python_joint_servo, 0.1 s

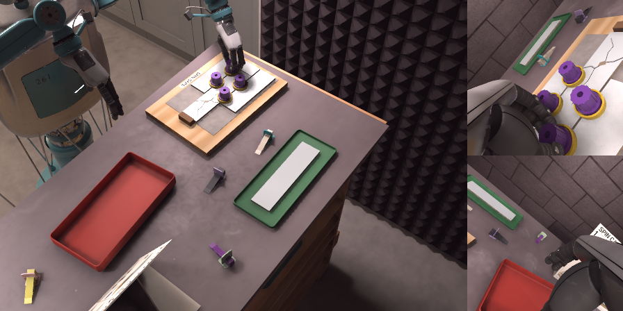R joints 129 18 -79 96 -99 98 -103, 508 -27 250, 0 0 -100, 100 0 0, 96, tips 15 -12 123, 21 106 124, 4 106 125. L joints 132 91 -112 118 80 -63 22, 476 410 65, 0 0 -100, -99 14 1, 21, tips 15 -29 124, 24 -64 125, 6 -65 125. Torso joints 224. Base. Camera 1371 -374 1130, -47 40 -79, 69 73 -3
right.servo_j([2.248, 0.306, -1.388, 1.672, -1.721, 1.716, -1.802])
right.gripper.move(0.096)
right.move_thumb(0.015, -0.012, 0.123)
right.move_index(0.021, 0.106, 0.124)
right.move_middle(0.004, 0.106, 0.125)
left.servo_j([2.304, 1.581, -1.962, 2.061, 1.403, -1.095, 0.382])
left.gripper.move(0.021)
left.move_thumb(0.015, -0.029, 0.124)
left.move_index(0.024, -0.064, 0.125)
left.move_middle(0.006, -0.065, 0.125)
torso.move(0.224)
base.move(0.000, 0.000, 0.000)

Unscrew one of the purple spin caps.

right.servo_j([2.248, 0.305, -1.388, 1.671, -1.722, 1.716, -1.802])
left.servo_j([2.269, 1.514, -1.940, 2.168, 1.131, -1.296, 1.005])
left.gripper.move(0.006)
left.move_thumb(0.017, -0.049, 0.117)
left.move_index(0.022, -0.053, 0.122)
left.move_middle(0.006, -0.054, 0.121)
